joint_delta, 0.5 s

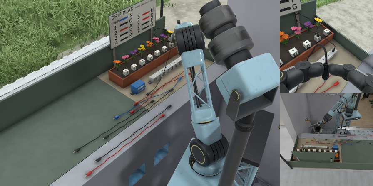R joints 30 26 -31 101 4 4 93, 513 -731 1216, 30 -75 -59, -89 -44 12, 6, tips 0 -16 157, 30 107 171, 0 13 160, -30 94 176. Torso joints 516. Camera -88 957 2276, 36 -67 -65, -88 -47 0

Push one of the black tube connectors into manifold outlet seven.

R670573657480342311618494t500516490i500500500m500473482r500500500
